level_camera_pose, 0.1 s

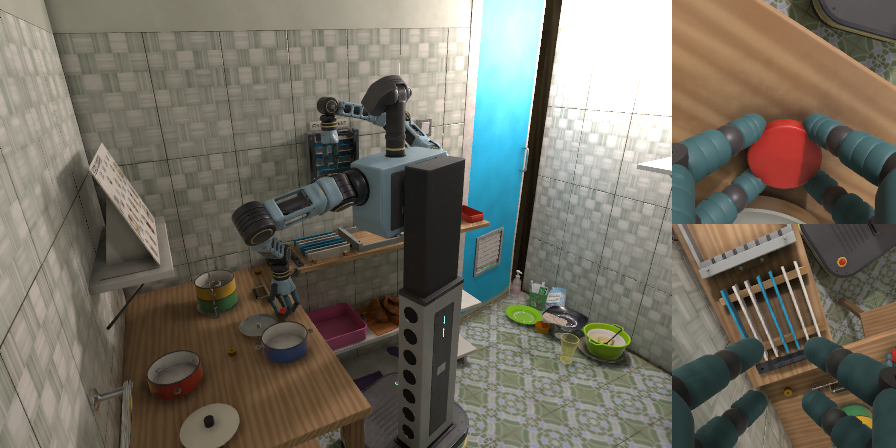R -37 367 1574, 0 100 -1, 8 -1 -100, 22, tips 19 -19 131, 19 19 131, -19 19 131, -19 -19 131. L -216 799 1220, 0 100 0, 81 0 -58, 20, tips 19 18 130, 19 -18 130, -19 -18 130, -19 19 130. Base. Camera 817, -2 37 93, 100 5 0
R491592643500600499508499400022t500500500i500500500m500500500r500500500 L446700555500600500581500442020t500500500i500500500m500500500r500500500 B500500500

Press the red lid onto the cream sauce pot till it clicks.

Rt500499500m500499500 L442693558500600500578500438005t499482493i500528486m500528486r500472486
